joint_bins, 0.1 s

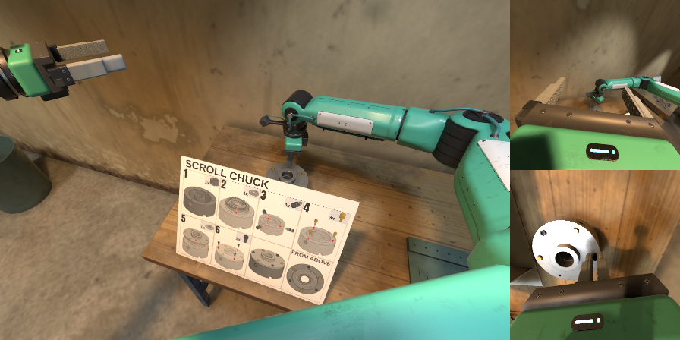R joints 74 39 -89 85 -101 80 -27, 645 -233 95, -1 1 -100, 96 -28 -2, 9. L joints 52 54 -30 119 -77 39 -9, 577 150 508, 43 -90 -7, -89 -44 14, 110. Torso joints 723. Base. Camera 132 -14 690, 63 -12 -76, -19 -98 0

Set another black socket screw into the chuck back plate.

127 128 128 128 127 127 128 1 128 128 128 128 128 128 128 255 128 128 128 128
